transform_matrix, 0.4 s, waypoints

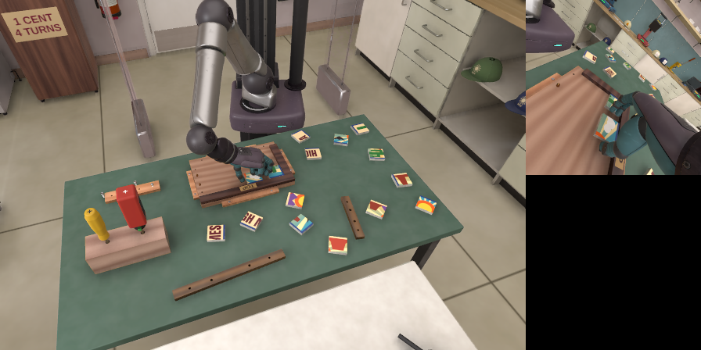R 460 -17 886, -4 13 -99, -30 94 14, 60, tips 15 9 125, 24 84 126, 6 84 125, -10 42 59, -22 41 54. Base. Camera 1212 -4 1675, -69 1 -73, 2 100 0
matrix: -0.953 -0.301 -0.040 0.460 -0.303 0.944 0.131 -0.017 -0.002 0.137 -0.991 0.886; gripper: 0.060; thumb: 0.015 0.009 0.125; index: 0.024 0.084 0.126; middle: 0.006 0.084 0.125; ring: -0.010 0.042 0.059; little: -0.022 0.041 0.054
base: 0.000 0.000 0.000

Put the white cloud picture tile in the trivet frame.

matrix: -0.953 -0.299 -0.058 0.453 -0.304 0.935 0.180 0.008 0.000 0.189 -0.982 0.888; gripper: 0.058; thumb: 0.015 0.010 0.125; ring: -0.010 0.041 0.066; little: -0.022 0.040 0.058
